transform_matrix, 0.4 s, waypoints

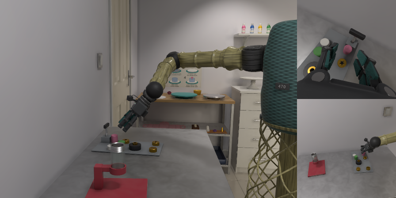R 667 -538 102, 55 -36 -76, -54 -84 0, 58. Camera 1332 583 448, -58 -80 -16, -81 59 1
matrix: 0.637 -0.543 0.547 0.667 -0.409 -0.840 -0.357 -0.538 0.653 0.003 -0.757 0.102; gripper: 0.058

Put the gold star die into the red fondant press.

matrix: 0.636 -0.543 0.549 0.666 -0.404 -0.840 -0.362 -0.535 0.658 0.008 -0.753 0.046; gripper: 0.046
